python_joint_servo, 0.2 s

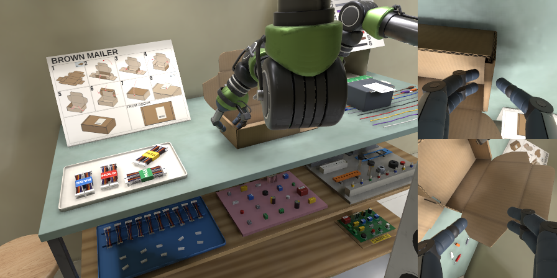R joints -12 -14 116 7 -79 -40, 487 -55 165, 62 63 -47, 20 45 87, 60, tips 0 -39 145, 12 38 147, -12 38 146. L joints -20 -12 102 -42 -83 -60, 463 169 54, 42 -8 -90, 3 100 -7, 26, tips 0 22 146, 12 -20 146, -12 -21 147. Torso joints 729. Base. Camera -289 479 443, 84 -27 -47, -34 -94 -8
right.servo_j([-0.203, -0.251, 2.027, 0.117, -1.382, -0.698])
right.gripper.move(0.060)
right.move_thumb(0.000, -0.039, 0.145)
right.move_index(0.012, 0.038, 0.147)
right.move_middle(-0.012, 0.038, 0.146)
left.servo_j([-0.351, -0.202, 1.782, -0.729, -1.455, -1.039])
left.gripper.move(0.026)
left.move_thumb(0.000, 0.022, 0.146)
left.move_index(0.012, -0.020, 0.146)
left.move_middle(-0.012, -0.021, 0.147)
torso.move(0.729)
base.move(0.000, 0.000, 0.000)

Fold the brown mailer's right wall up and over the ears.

right.servo_j([-0.202, -0.250, 2.026, 0.117, -1.382, -0.698])
right.move_index(0.012, 0.039, 0.147)
right.move_middle(-0.012, 0.038, 0.147)
left.servo_j([-0.397, -0.186, 1.874, -0.765, -1.596, -1.062])
left.move_thumb(0.000, 0.022, 0.145)
left.move_index(0.012, -0.021, 0.146)
left.move_middle(-0.012, -0.020, 0.146)
